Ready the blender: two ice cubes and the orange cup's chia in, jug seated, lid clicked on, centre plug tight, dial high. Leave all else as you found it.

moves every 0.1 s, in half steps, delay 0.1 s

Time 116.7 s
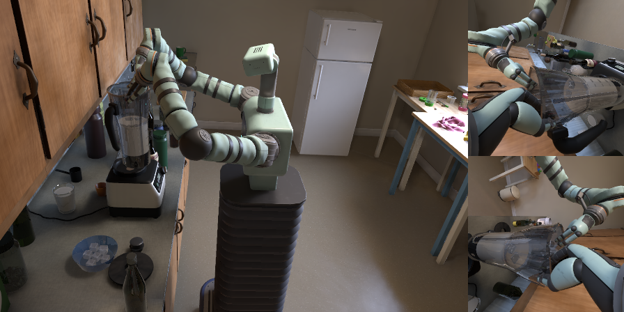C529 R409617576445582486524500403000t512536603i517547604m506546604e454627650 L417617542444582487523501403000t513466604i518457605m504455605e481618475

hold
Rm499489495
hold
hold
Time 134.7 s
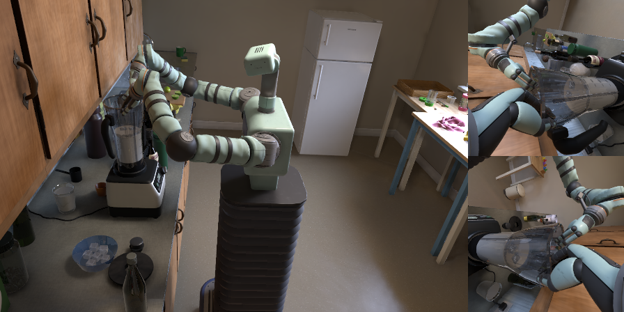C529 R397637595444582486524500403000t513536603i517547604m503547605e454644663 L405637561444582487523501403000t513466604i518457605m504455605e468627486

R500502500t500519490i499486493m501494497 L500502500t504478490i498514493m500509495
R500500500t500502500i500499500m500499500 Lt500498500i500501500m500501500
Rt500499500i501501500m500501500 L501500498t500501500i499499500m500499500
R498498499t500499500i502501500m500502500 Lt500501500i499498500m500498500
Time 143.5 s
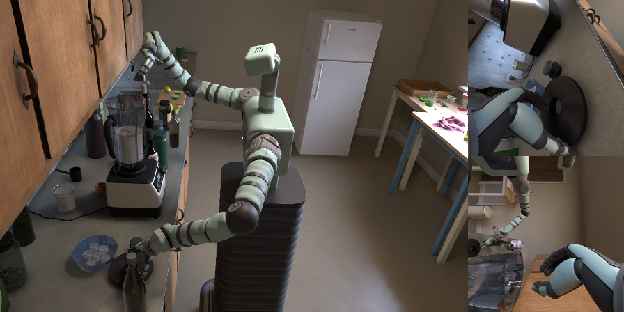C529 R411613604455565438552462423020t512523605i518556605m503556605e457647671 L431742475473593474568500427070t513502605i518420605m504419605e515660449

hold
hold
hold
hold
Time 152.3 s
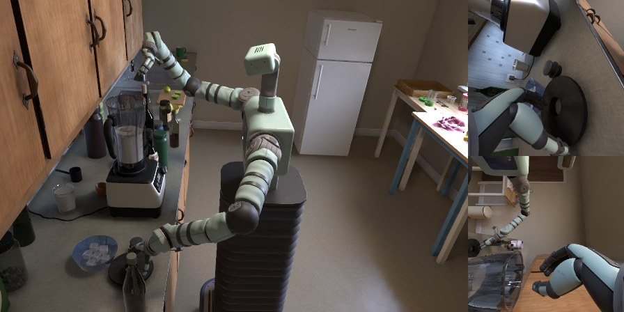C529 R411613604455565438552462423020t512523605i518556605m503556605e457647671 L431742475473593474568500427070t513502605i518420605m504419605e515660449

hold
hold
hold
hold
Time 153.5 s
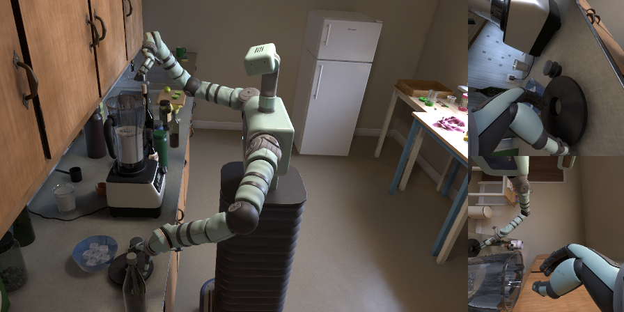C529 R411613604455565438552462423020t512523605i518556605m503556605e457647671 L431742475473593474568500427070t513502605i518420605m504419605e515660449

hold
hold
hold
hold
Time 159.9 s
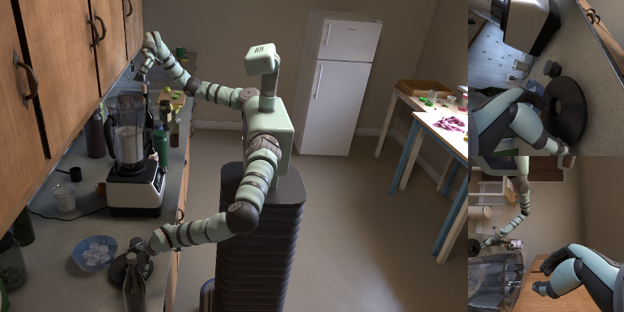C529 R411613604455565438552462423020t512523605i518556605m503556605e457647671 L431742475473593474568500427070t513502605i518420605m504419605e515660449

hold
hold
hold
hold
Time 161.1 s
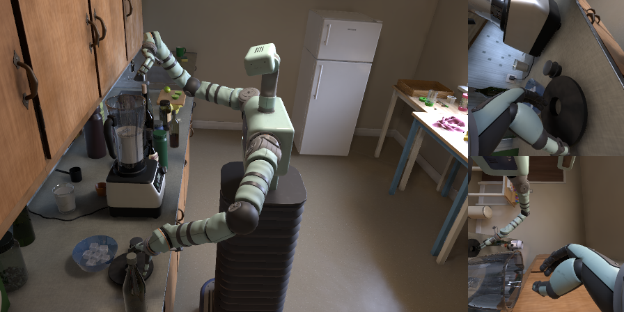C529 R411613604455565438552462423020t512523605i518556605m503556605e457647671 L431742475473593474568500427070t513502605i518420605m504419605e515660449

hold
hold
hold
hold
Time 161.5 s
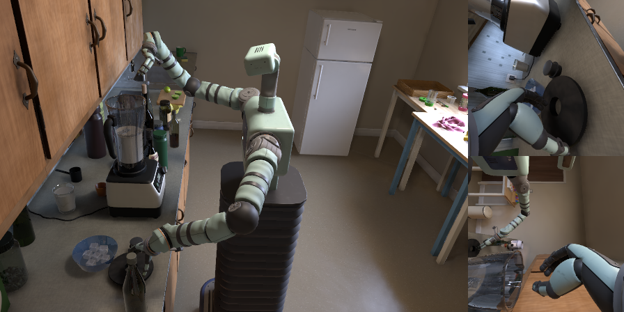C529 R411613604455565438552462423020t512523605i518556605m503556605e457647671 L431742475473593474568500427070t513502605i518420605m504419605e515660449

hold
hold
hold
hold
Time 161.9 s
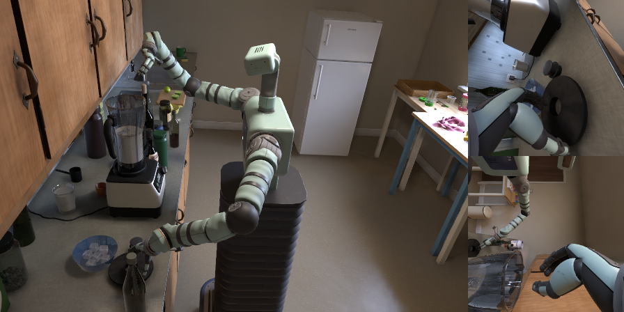C529 R411613604455565438552462423020t512523605i518556605m503556605e457647671 L431742475473593474568500427070t513502605i518420605m504419605e515660449

hold
hold
hold
hold
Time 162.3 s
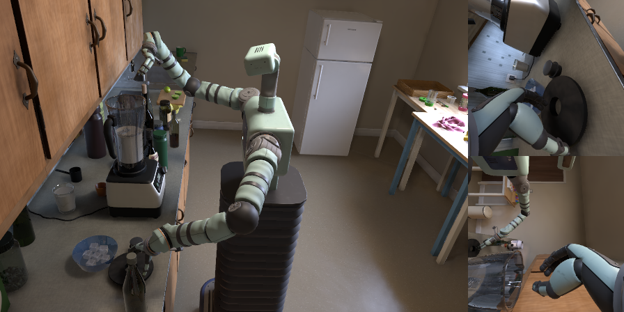C529 R411613604455565438552462423020t512523605i518556605m503556605e457647671 L431742475473593474568500427070t513502605i518420605m504419605e515660449

hold
hold
hold
hold
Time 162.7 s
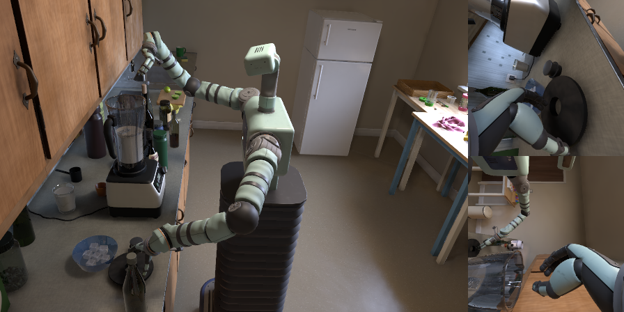C529 R411613604455565438552462423020t512523605i518556605m503556605e457647671 L431742475473593474568500427070t513502605i518420605m504419605e515660449

hold
hold
hold
hold
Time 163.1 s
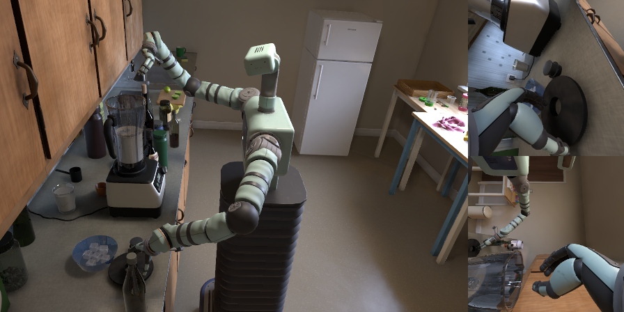C529 R411613604455565438552462423020t512523605i518556605m503556605e457647671 L431742475473593474568500427070t513502605i518420605m504419605e515660449

hold
hold
L505514497
L504530493
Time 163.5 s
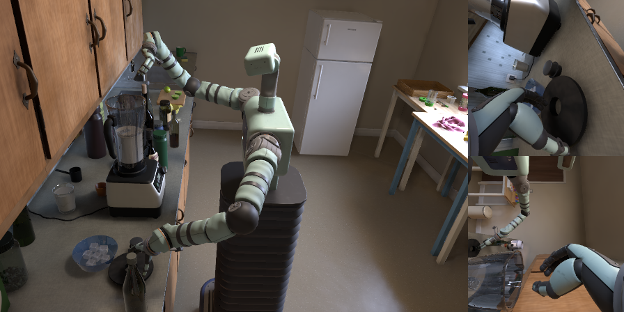C529 R411613604455565438552462423020t512523605i518556605m503556605e457647671 L431742475473593474568500427070t513502605i518420605m504419605e515661449

L504532493
L504530495
L503528499
L502522501
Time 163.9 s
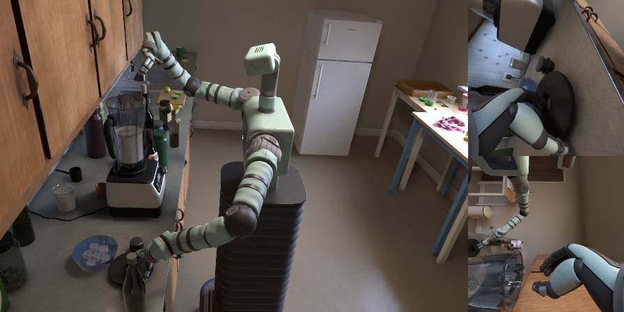C529 R411613604455565438552462423020t512523605i518556605m503556605e457647671 L432749474473593475568500427070t513502605i518420605m504419605e514664450

L503510503
L503500503
hold
hold
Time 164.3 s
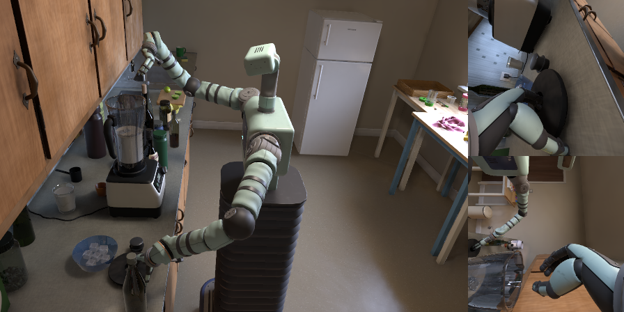C529 R411613604455565438552462423020t512523605i518556605m503556605e457647671 L432753474473593474568500427070t513502605i518420605m504419605e513666450

hold
hold
hold
hold
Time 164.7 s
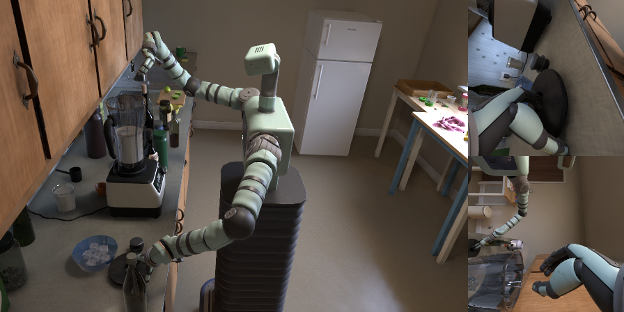C529 R411613604455565438552462423020t512523605i518556605m503556605e457647671 L432753473473593474568500427070t513502605i518420605m504419605e513666450

hold
hold
hold
hold
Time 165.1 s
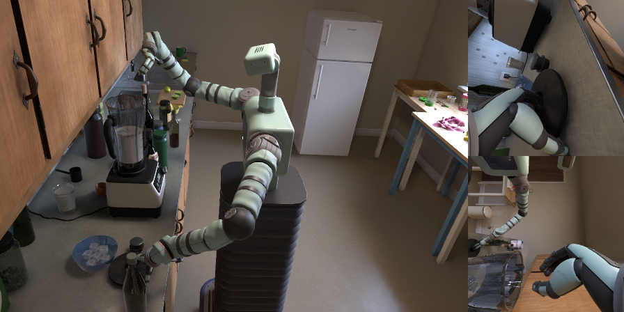C529 R411613604455565438552462423020t512523605i518556605m503556605e457647671 L432753474473593474568500427070t513502605i518420605m504419605e513666450

hold
hold
hold
hold
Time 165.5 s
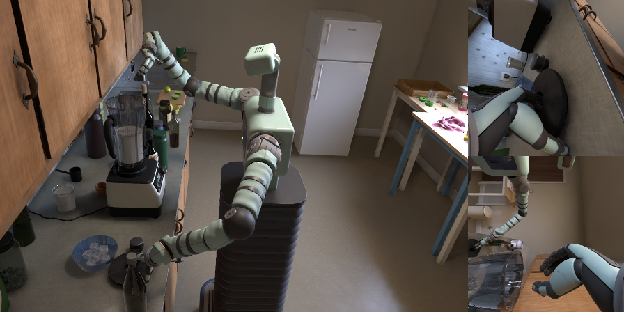C529 R411613604455565438552462423020t512523605i518556605m503556605e457647671 L432753473473593474568500427070t513502605i518420605m504419605e513666450

hold
hold
hold
hold
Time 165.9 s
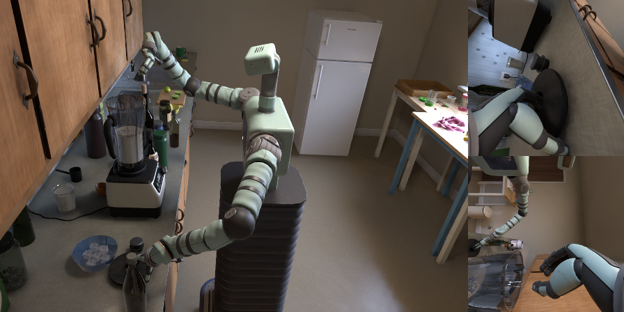C529 R411613604455565438552462423020t512523605i518556605m503556605e457647671 L432753473473593474568500427070t513502605i518420605m504419605e513666450

hold
hold
hold
hold
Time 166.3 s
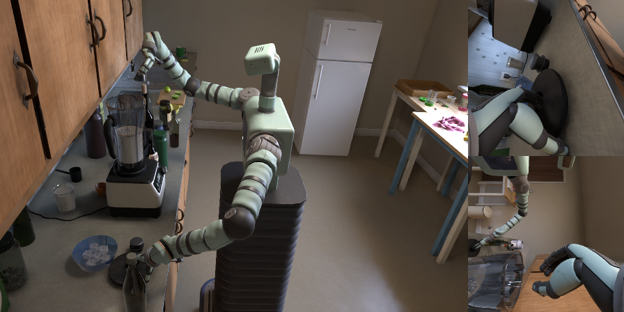C529 R411613604455565438552462423020t512523605i518556605m503556605e457647671 L432753473473593474568500427070t513502605i518420605m504419605e513666450

hold
hold
hold
hold
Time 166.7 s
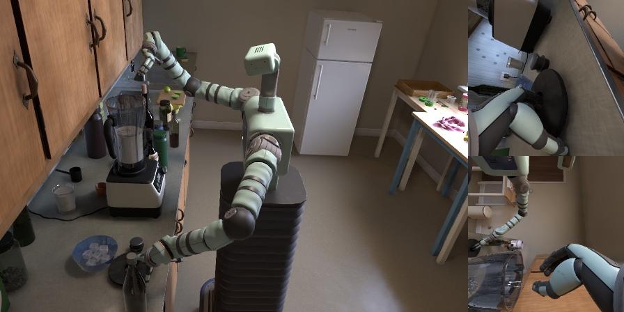C529 R411613604455565438552462423020t512523605i518556605m503556605e457647671 L432753473473593474568500427070t513502605i518420605m504419605e513666450

hold
hold
hold
hold
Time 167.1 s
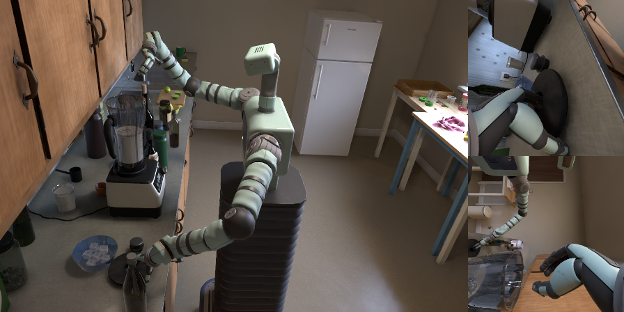C529 R411613604455565438552462423020t512523605i518556605m503556605e457647671 L432753473473593474568500427070t513502605i518420605m504419605e513666450

hold
Lt500496500i500505500m500505500
Lt500490500i500511500m500510500
Lt500488500i500513500m500512500
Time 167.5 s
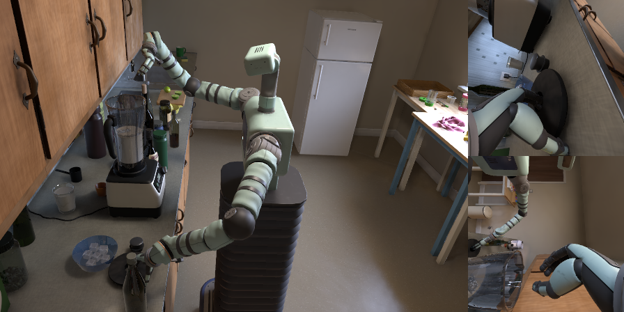C529 R411613604455565438552462423020t512523605i518556605m503556605e457647671 L432753473473593474568500427065t513500605i518423605m504422605e513666450

Lt500489500i500512500m500512500
Lt500498500i500502500m500501500
Lt501481498i499511499m500504499
Lt502464492i499520496m500509497
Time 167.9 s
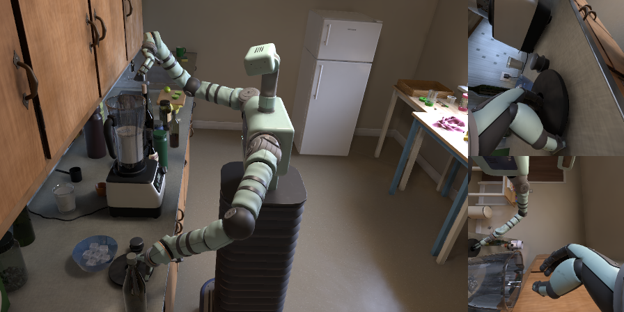C529 R411613604455565438552462423020t512523605i518556605m503556605e457647671 L432753474473593474568500427052t513495605i518431605m504430606e513666450

Lt503457488i499526494m500513497
L506494500t503459488m500514497
L516486497t504458486i500529492m500517496
L525474495
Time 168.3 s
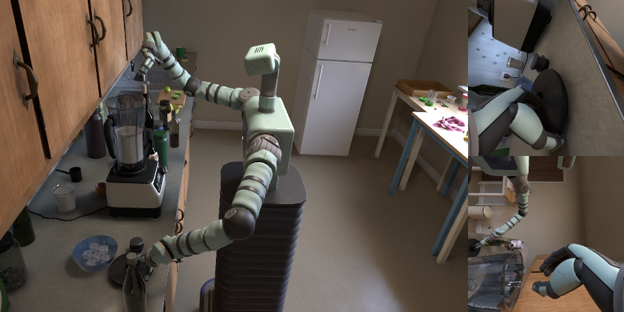C529 R411613604456565438552462423020t512523605i518556605m503556605e457647671 L433753473473593474568500427049t512492605i517431605m504429605e515665450

L529460495
L526444498
L517426507
L504412520
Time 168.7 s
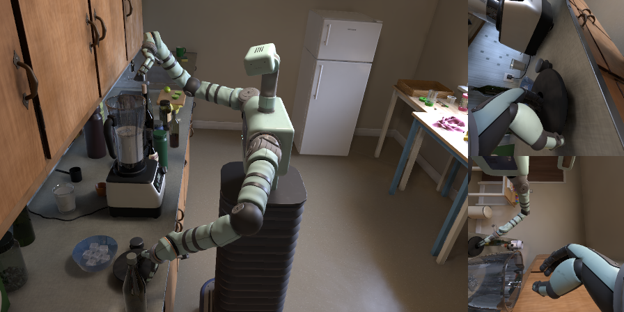C529 R411613604455565438552462423020t512523605i518556605m503556605e457647671 L437745471473593474568500427049t512492604i518431605m504429605e519658448

L494404534
L489398543
L489398543
L489398543
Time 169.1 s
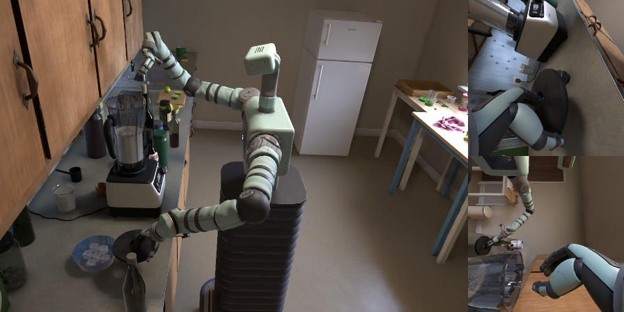C529 R411613604456565438552462423020t512523605i518556605m503556605e457647671 L436725477473593474568500427049t512492604i518431605m504429605e522647447

L489398543
L489400543
L487400542
L483400541
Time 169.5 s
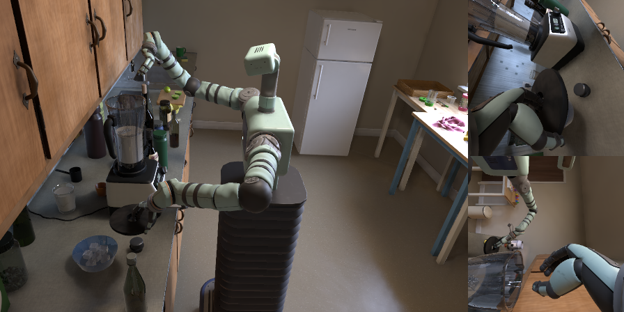C529 R411613604455565438552462423020t512523605i518556605m503556605e457647671 L433700487473593474568499427049t512492604i518431605m504429605e521637448

L480400542
L480400542
L480400542
L480400542
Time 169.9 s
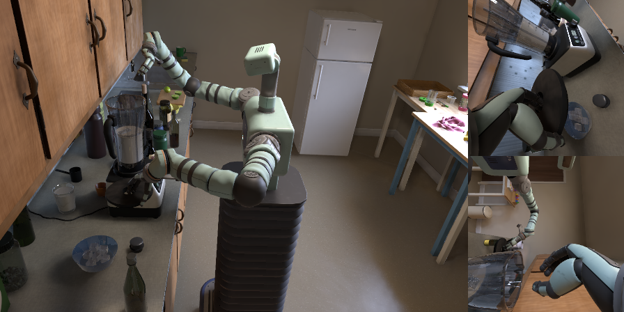C529 R411613604455565438552462423020t512523605i518556605m503556605e457647671 L429678496473593474568499427049t512492604i518432605m504429605e515635450

L478402541
L476402543501502503500
L476402543
L476402543
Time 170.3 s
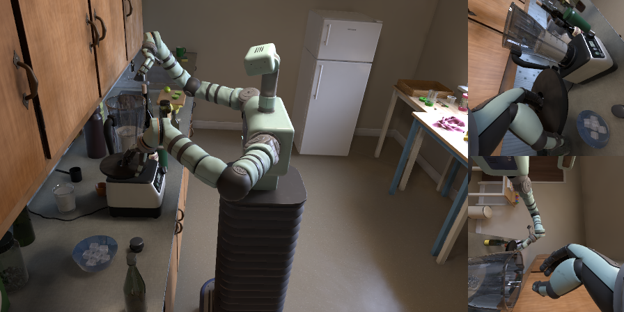C529 R411613604455565438552462423020t512523605i518556605m503556605e457647671 L424660504472593475568500426049t512492604i518432605m504429605e506634453

L476404543500502500500
L475404545
L477404547499502502500
L481406553499504502500
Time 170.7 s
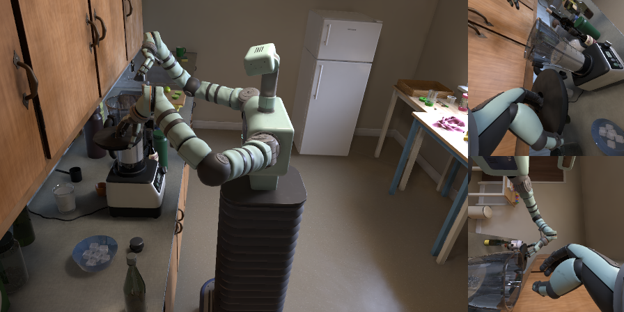C529 R411613604455565438552462423020t512523605i518556605m503556605e457647671 L417636515473593475567499425049t512492604i518432605m504429605e489625464

L485410560501506503500
L490420570501510503500
L497438583499516502500
L498456594499518502500
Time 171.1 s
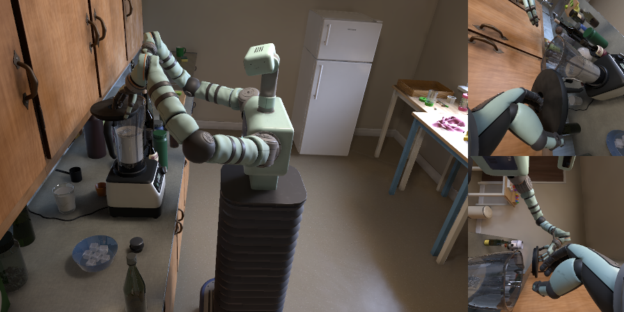C529 R411613605455565438552462423020t512523605i518556605m503556605e457647671 L414618529471593477561500421049t512492604i518432605m504429605e479616478

L493476601501520503500
L489496601501522503500
L485508600502522501500
L482514589500520500500
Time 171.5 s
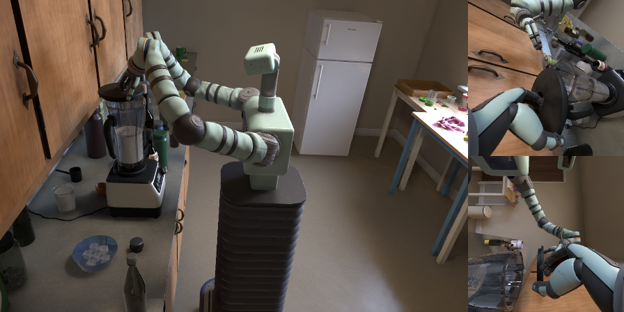C529 R411613605455565438552462423020t512523605i518556605m503556605e457647671 L411615552467593482548500412049t512492604i518432605m504429605e470614493

L485514569499516502500
R504496499 L491508548501512503500
L498502520
L504498501
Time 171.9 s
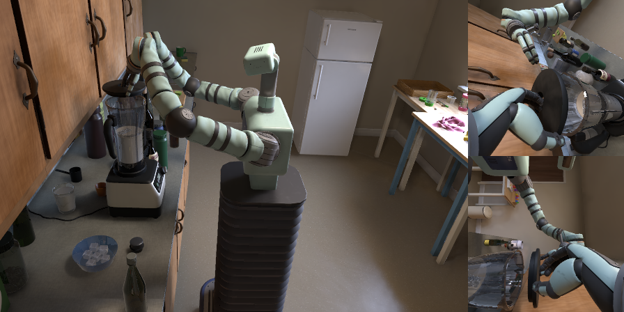C529 R411613605456565438552462423020t512523605i518556605m503556605e457647671 L407618566466593485538499408049t512492604i518432605m504429605e466615501

hold
hold
Lt505458487m499517497
hold
